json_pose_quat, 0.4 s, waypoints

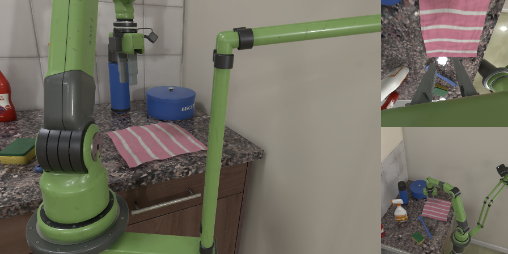R 385 7 1092, -3 -2 -100, -67 -74 4, 38. Camera -377 -200 1279, 92 3 -38, 5 -100 5
{"arm": {"position": [0.385, 0.007, 1.092], "rotation": [0.016, 0.934, -0.358, -0.010], "gripper": 0.038}}

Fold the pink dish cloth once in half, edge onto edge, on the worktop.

{"arm": {"position": [0.412, 0.075, 0.981], "rotation": [0.018, 0.876, -0.482, -0.011], "gripper": 0.027}}
